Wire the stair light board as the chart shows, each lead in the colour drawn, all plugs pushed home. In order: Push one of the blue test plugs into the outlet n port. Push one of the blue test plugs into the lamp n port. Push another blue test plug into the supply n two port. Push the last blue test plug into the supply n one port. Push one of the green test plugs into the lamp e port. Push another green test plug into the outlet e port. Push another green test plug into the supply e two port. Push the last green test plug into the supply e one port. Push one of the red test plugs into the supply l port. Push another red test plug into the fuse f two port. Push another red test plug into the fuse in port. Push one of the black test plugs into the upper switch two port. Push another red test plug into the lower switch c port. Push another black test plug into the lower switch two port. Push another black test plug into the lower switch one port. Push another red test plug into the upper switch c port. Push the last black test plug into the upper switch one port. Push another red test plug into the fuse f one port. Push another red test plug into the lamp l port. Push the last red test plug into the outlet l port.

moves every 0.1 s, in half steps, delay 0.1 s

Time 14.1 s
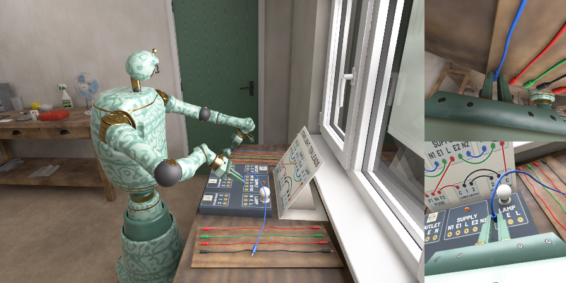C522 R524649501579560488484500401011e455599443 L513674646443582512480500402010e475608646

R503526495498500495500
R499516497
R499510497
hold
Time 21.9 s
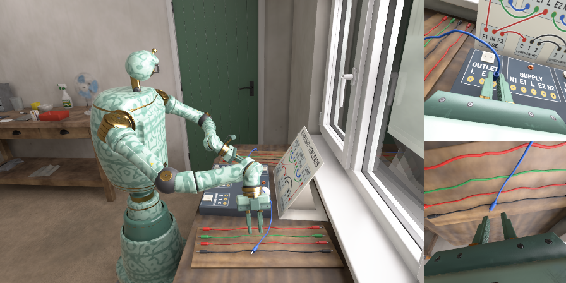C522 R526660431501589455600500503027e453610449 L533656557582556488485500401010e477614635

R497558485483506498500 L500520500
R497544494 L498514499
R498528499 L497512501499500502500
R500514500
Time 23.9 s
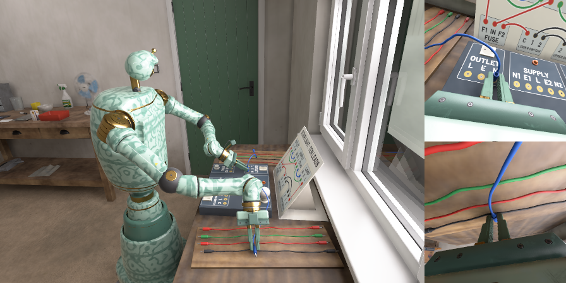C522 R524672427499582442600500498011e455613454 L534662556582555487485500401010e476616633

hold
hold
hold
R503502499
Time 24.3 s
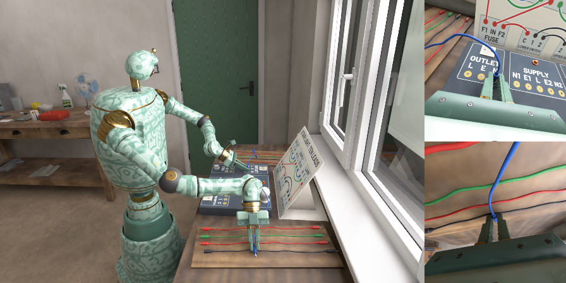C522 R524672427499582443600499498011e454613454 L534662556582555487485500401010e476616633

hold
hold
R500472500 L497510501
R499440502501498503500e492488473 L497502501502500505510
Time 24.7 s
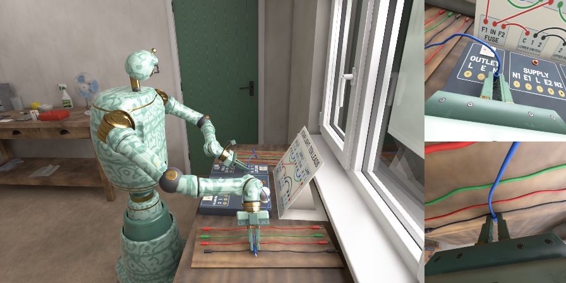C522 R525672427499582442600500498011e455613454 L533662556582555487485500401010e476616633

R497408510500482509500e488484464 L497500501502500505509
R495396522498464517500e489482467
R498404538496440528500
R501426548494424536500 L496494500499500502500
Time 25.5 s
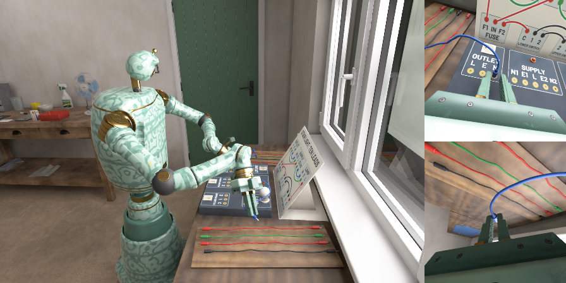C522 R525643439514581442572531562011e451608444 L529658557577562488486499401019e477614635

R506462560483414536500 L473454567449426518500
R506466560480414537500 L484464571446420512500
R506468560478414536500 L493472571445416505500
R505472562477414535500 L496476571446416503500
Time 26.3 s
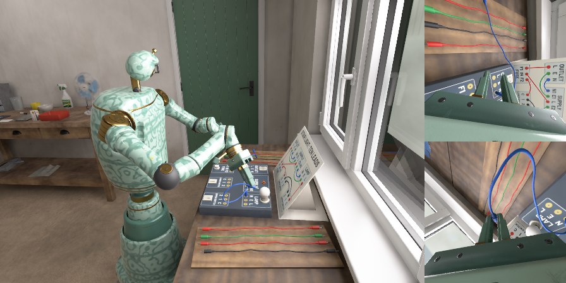C522 R528630465539578452451562561011e454603444 L523643584566574513573442463025e464625642

R506482574465414527500 L514496567449412493500
R508482575463416526500 L519502565452412492500
R507484576461416522500 L527506564453410490500
R508486575460416519500 L532510563456410490500
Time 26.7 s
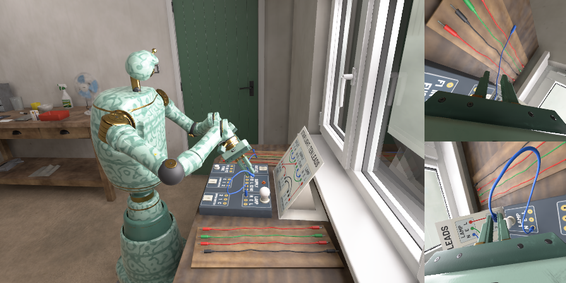C522 R529626481551577461418557504011e458600447 L526642598557579524572438532025e458631639

R508488575459416517500 L535512562457410488500
R507492572456416515500 L536512560457410486500
R502502572452418508500 L538514559460408485500e513506464
R496518571450420500500 L541516559463408485500e520498468
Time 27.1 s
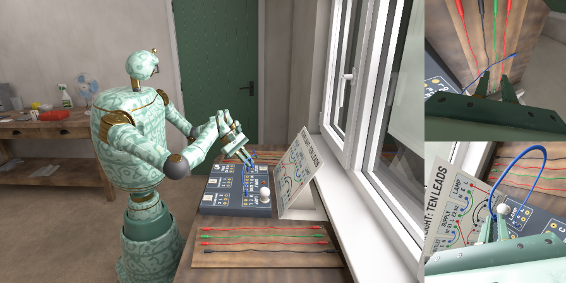C522 R531624496561574472428537441011e461598451 L533645611545584530529454584025e458635631

R491546568447424492500 L541520559464408483500e524492472
R485574562448430483500 L543520559465408481500e528486474
R482598545462450482500 L544524562467406482500e531480480
R485606524477472483500 L545526560470410484500e534474487
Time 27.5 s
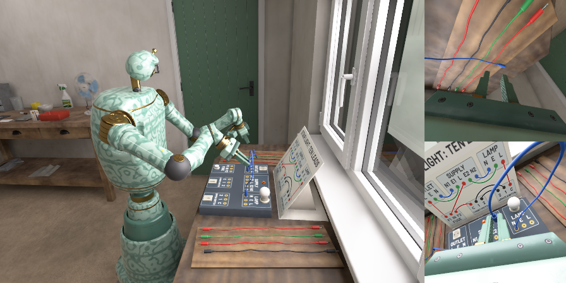C522 R529635512578561485477505403011e460603453 L543650624532589534457482589025e464632623

R491594509490488490500 L540526556476426485500
R495572502 L533526545484446487500
R496548498499500497500e496514507 L520520534491470491500
R496530498 L511516522497488496500
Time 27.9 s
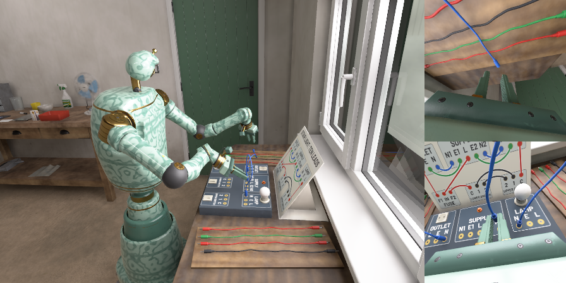C522 R528651514582555487486499401011e458609454 L550655634524591533422498562025e469628623

R498516499 L505510512
R498510499 L503506506
L501502503
hold
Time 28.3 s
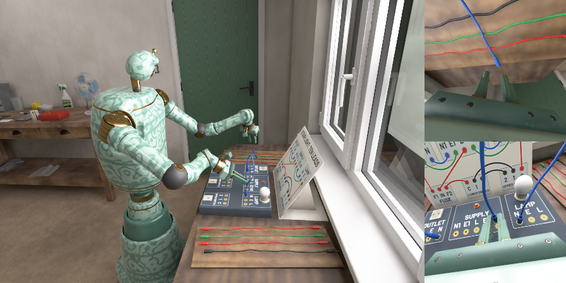C522 R528656513583554487486499401011e457610455 L552658637523591533419499558025e470627625

hold
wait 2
R498496499
hold
hold
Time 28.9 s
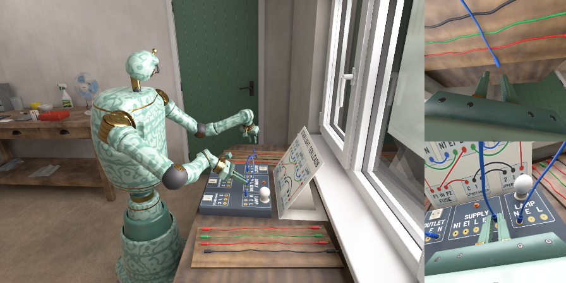C522 R528656513583554487486499401011e457610455 L552658637523591533419500558025e470627625

hold
R497500501503500515500 L507532513515494490510
R495502502505500528500 L513564523528490481500
R495502502504500522500 L510574519526492482500
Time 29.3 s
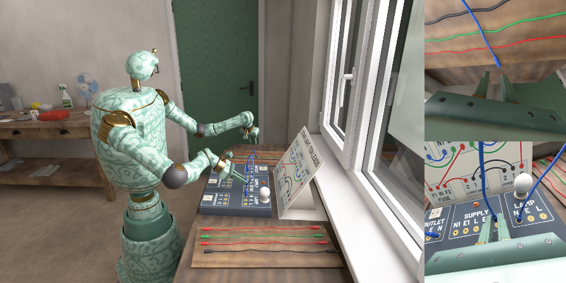C522 R527656513579560488486499401011e458609454 L553662639526588540417499556035e469628626

R497502501 L504560509513498489500
R498502499 L501544503505500496500
L499530502
L500516500
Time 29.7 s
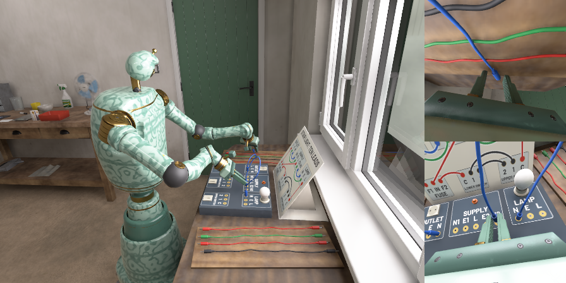C522 R527657513575565489486499401011e459607454 L554673640531582548416500554035e466630627

hold
hold
hold
R501500503 L497512501
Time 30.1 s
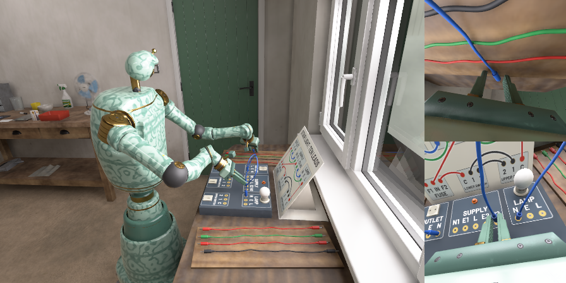C522 R527657513575565489486499401011e458607454 L554673640531582549416500554035e466630627

R501502503 L497508501499500502489
R504508502501500503500 L496502500e498500508
R504514502 L496500500497500501475e497500510
R502516501501500503500 Le497500505
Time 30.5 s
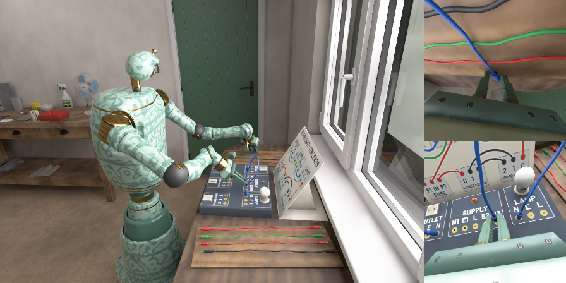C522 R527658514574566489486499401011e459608455 L554673640531582549416499554013e466630628

R499516502 L497500501500500500500
R499512502
R499510502
R499508502
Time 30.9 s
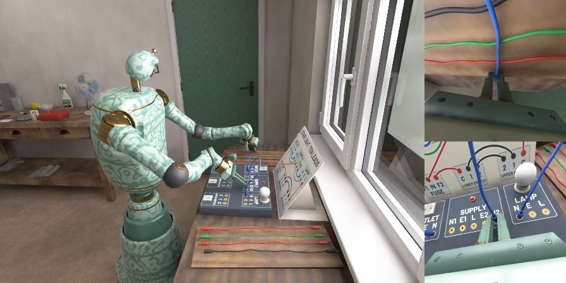C522 R527660513574566488485499401011e458609455 L553673640531582548416500554010e466630628

hold
hold
R499514502500500500500
R499526502
R499526502
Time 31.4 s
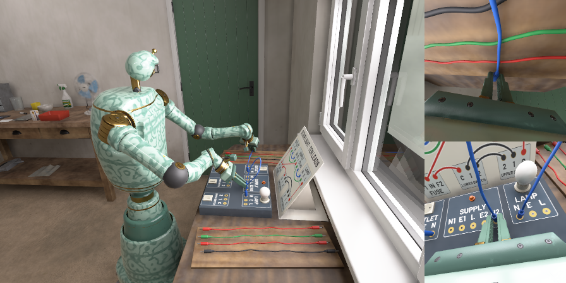C522 R527661513574566488485499401011e458609456 L553673640531582548416500554010e466630628

R499526502
hold
hold
hold
R499510502 L500470500
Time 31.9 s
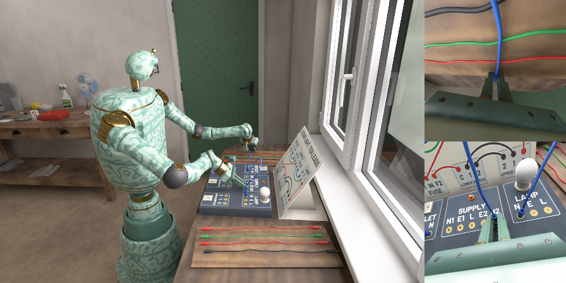C522 R528662514575564488485499401011e458610456 L553673640531582548416500554010e466630628

R499502502502498505510 L497436496502504501500
R499500502503498504508 L494408486505518507500
L491398470512536516500
L489406449519560524500e507492499
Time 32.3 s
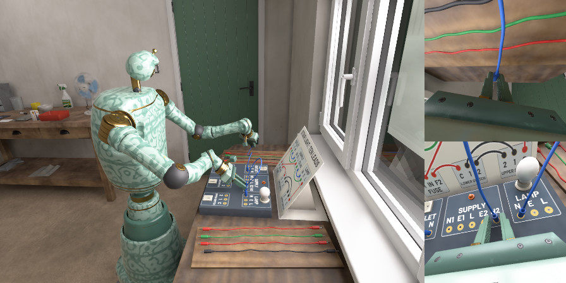C522 R528663514574566489486499401019e458610456 L553663639532582548419498559010e465631628

R496494500499500502500 L489426433525578529500e507490504
R478474502500500509500 L490442426530586532500e506490506
R458452502502500517500 L489450424533588531500e510490503
R431442485505500525500 L487454423534588530500e512488504
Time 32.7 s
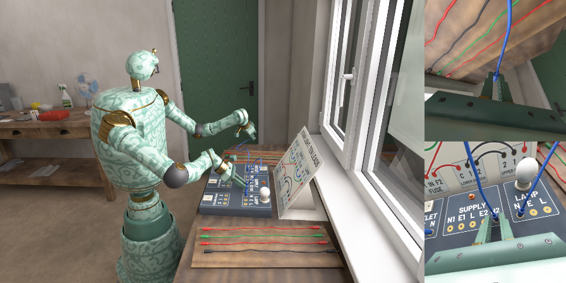C522 R526661514573568489486499401019e458609455 L551646627540581543459474587010e467629628

R410448461505502532507 L485458422535588528500e512486502
R406458434505502537500 L485462422538588527500e515484501
R416470411506500540500 L486464420539588525500e520482502
R440486393506500548500 L486468420540586524500e521480500
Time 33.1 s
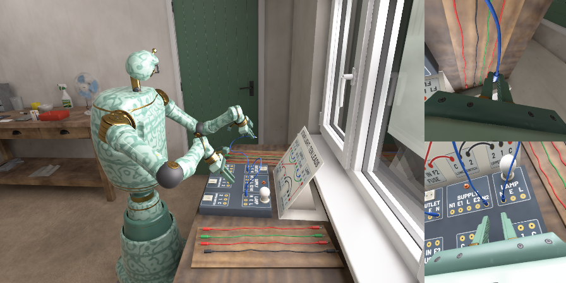C522 R510650507557582491485500401026e454602444 L548638611549580535523449583010e469626629

R460498381508502557500 L486468417540586522500e522476498
R470506375510502562500 L486472417542586518500
R470510375509500564500 L484474416543586517500
R464514378510500562500 L486476413544586515500
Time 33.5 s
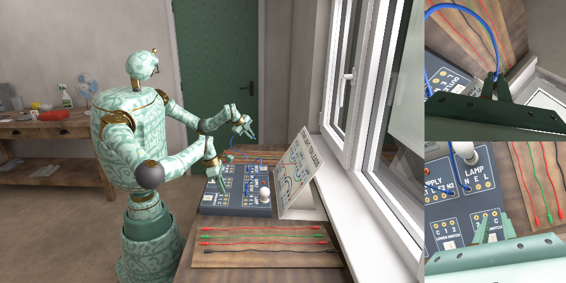C522 R500649483523597496485500401026e443592428 L545631594556579526570438535010e473622628

R455516380509500559500 L487476411543586512500
R445522384508500557500 L488478409545584509500
R441526395507500554500 L488478409546584507500
R446526419505500541500 L488482409548584503500
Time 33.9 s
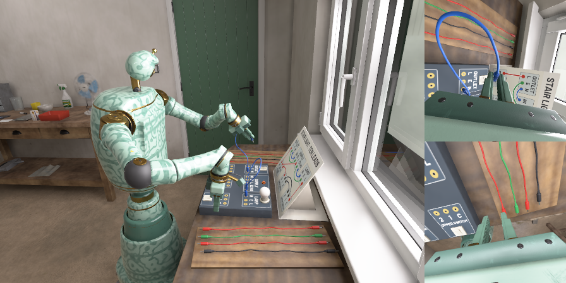C522 R491653459481598503485500401026e438588424 L542626575562577516576444467010e479616625

R456524447503500529500 L487488414547584501500
R469520474500500516500 L486498420548582494500
R479516493 L482512424551580486500
R488510501 L473540433552576476500
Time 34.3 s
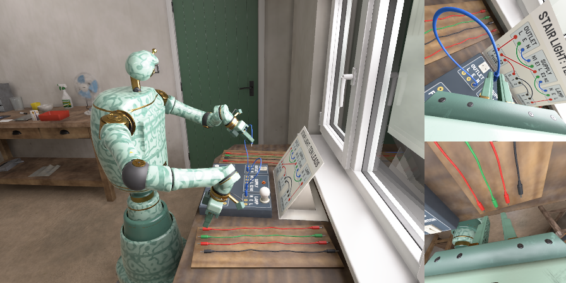C522 R482658447460591506485500401026e437589423 L540624557568573503540467414010e484609621

R492506502 L466570441548570469500
L468596458533550472500
L473608474518530480500
R500500500 L483596489507516488500
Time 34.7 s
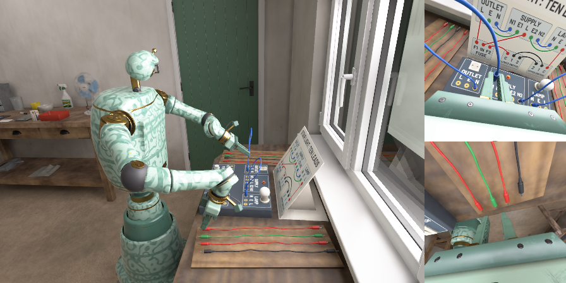C522 R480660447460591506485500401026e436590423 L534637545579560491491496400010e483611622

L490576497501506494500
L497550501
L497532501
L499518502
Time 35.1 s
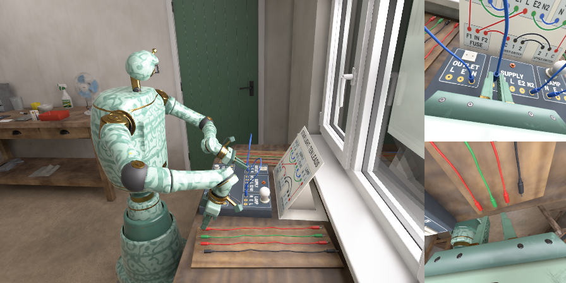C522 R480660447460591506485500401026e436590423 L532653543582556487484500401010e479617622

L497510501
hold
L500500500
hold
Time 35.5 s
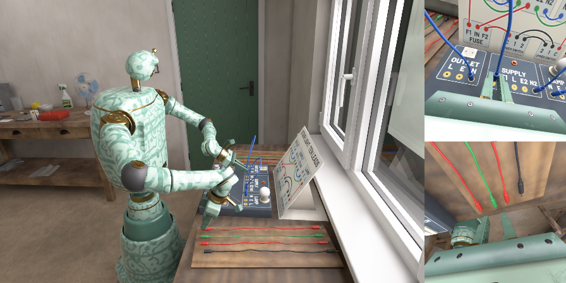C522 R480660447460591506485500401026e436590423 L531656543582556487484500401010e479617622

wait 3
R500526500501490519500 L499506502
R501550498503482536500 L499514502499500502500
R502558501504484530500 L502522501
R500550500501492514500 L500520500
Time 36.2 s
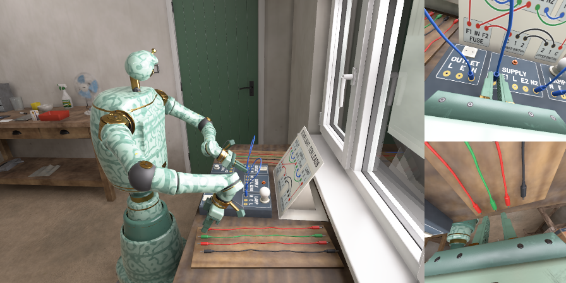C522 R480665447448585504491500400026e442594429 L531657543582556487484500401010e478618622

R496536498 L496514498e504498497
R498524499 L497510501
R502514501
hold
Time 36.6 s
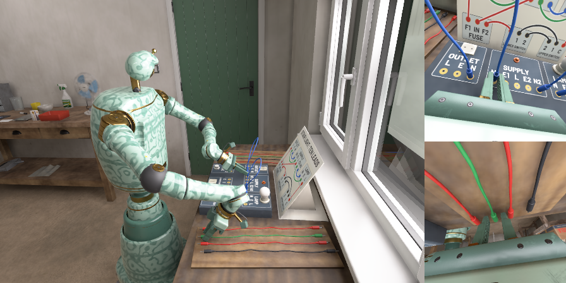C522 R480673446442582503495500400026e446599434 L532660543582556487484500401010e479618622

hold
hold
hold
R497500501501500498489 L499516502
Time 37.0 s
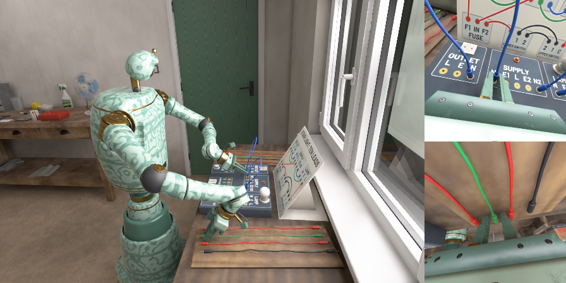C522 R480673446442582503495500400026e447599434 L532660543582556486484499401010e479618622

R495498502501500498474 L499528502
L499526502
hold
L499514502
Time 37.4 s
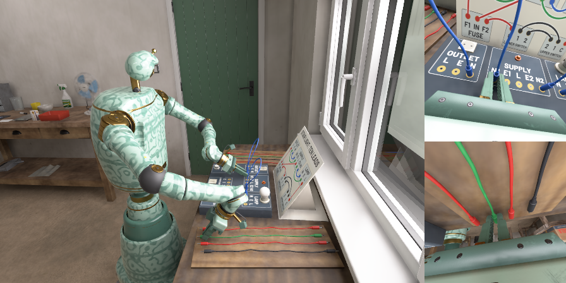C522 R479673447443582503495500400010e446599433 L532663543582555486484499401010e478619621

L499514502502500505500
hold
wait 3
R503500499
hold
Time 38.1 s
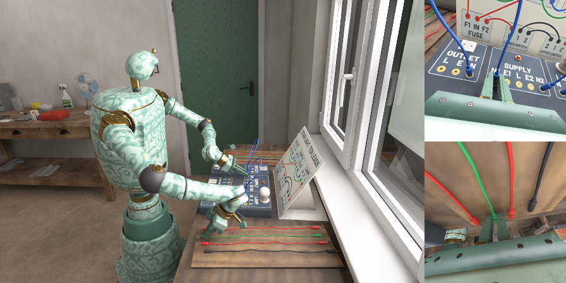C522 R479673447443582503495500400010e446599433 L532663543582555487484500401010e478619621

R504500502
hold
hold
hold
R496470500 L499508502
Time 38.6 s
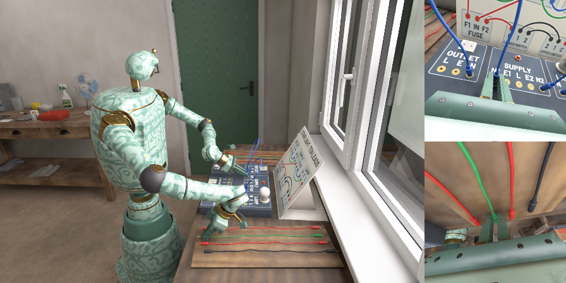C522 R479673447443582503495500400010e446599433 L532663543582555487484500401010e478619621

R491436500 L499502502500500504510
R481404501500500496500 L499500502500500504509
R466388504499500493500
R444390506499500490500
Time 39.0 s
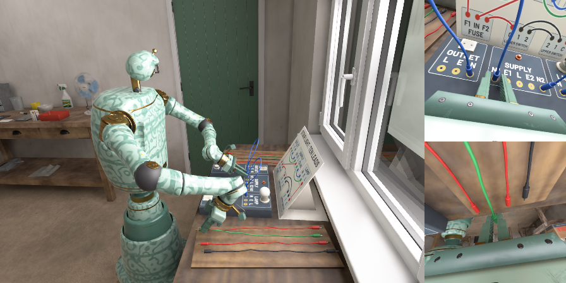C522 R478662447445583503495500400010e442592428 L532663543581557487484499401019e478619622

R424404511500500491500 L493494501
R399432514 L475474505502500508500
R382456516 L452454513505500521500
R371474519500500504500 L433444539506500535500
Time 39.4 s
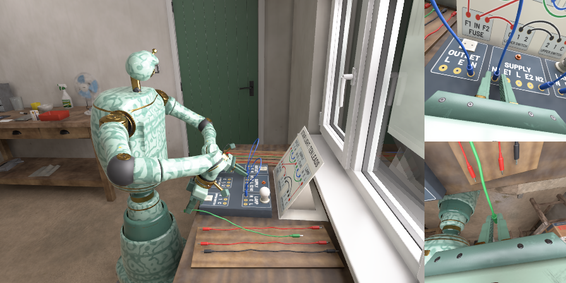C522 R463643449451587502495500400010e427581417 L530661543580559487484499401019e478618622

R370482518501500507500 L424446570508500545507
R380490520 L435456599510500553500
R405494519502502505500 L453468616510498558500
R480490521499510497500 L479486627511498563500
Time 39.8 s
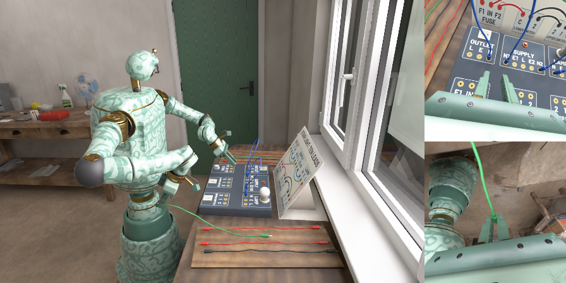C522 R438638453449586502495500400010e408577412 L516650556559580490484500401026e478614634

R557486529499518486500 L500500632511500567500
R603486544498516474500e568494509 L510508633510500567500
R614490559497508464500 L511510631508498561500
R609490572494504456500 L504510632508498557500
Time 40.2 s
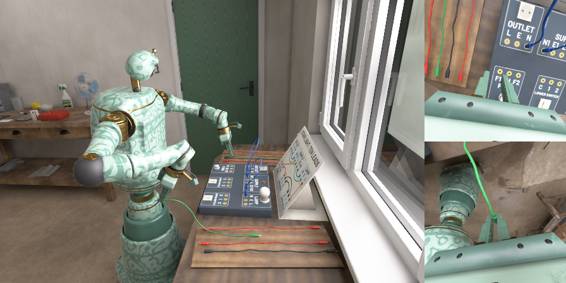C522 R444636459457590506486500401010e411577412 L514650583518598497484500401026e475602651

R606494582494502452500 L500512634507500554500
R607496585494500447500 L497516632506500551500
R610500582495500443500 L493520626507500547500
R613502577494500440500 L490522603507500538500
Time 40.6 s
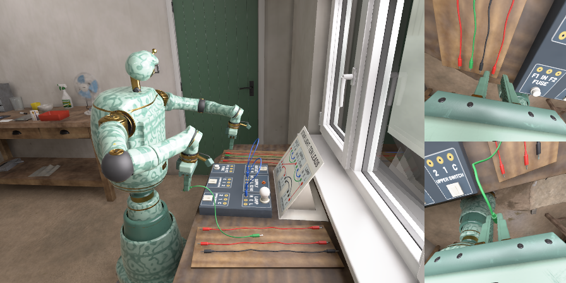C522 R467635475488599501485499401010e429577418 L515653610480598502485499401026e472596658

R616504572493500437500 L485522574506500526500
R620508569492500434500 L484520542504500514500
R622510564490500433500 L484518517502500505500
R626516552490500431500 L486512504
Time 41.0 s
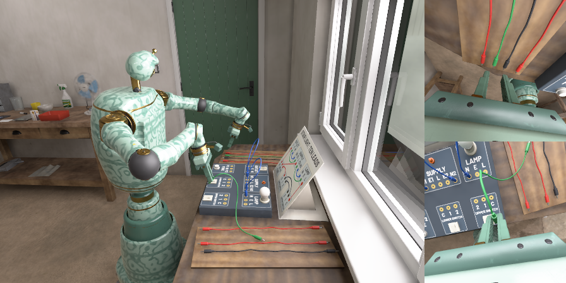C522 R491636490530595495485499401010e444583427 L512657627460592505485500401026e472595659

R625522538491498429500 L493508501
R607544508492498434500
R586564480492498443500 L498500499
R555566473494498460500
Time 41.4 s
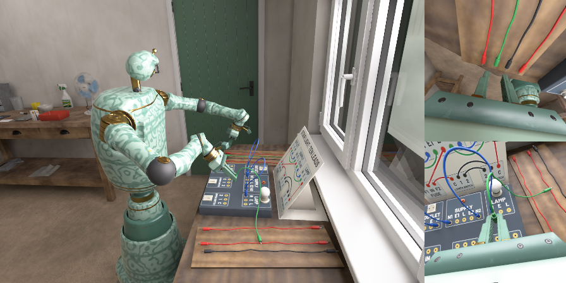C522 R519644496572568488484499401010e450599437 L511659627460591506485500401026e471596659

R528556481496498478500
R509540491499498490500
R502528496
R499518497e501502503
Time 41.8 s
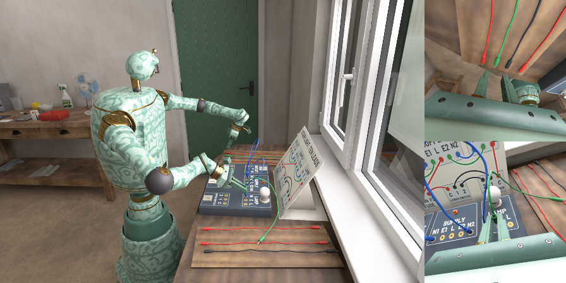C522 R525654493581557487485499401010e448605438 L511659627460591506485500401026e471596659

R499510497e503498504
R498504499
R497502501
hold
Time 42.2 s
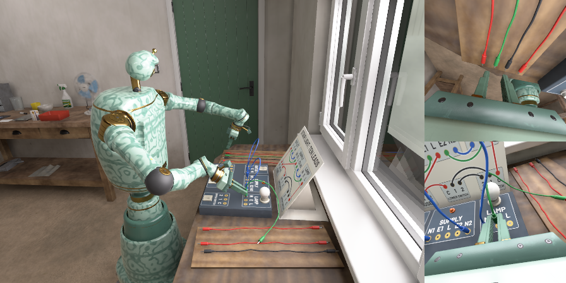C522 R525656493582557488485499401010e448604438 L511659627460591506485500401026e471596659

hold
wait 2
R497498501
hold
hold
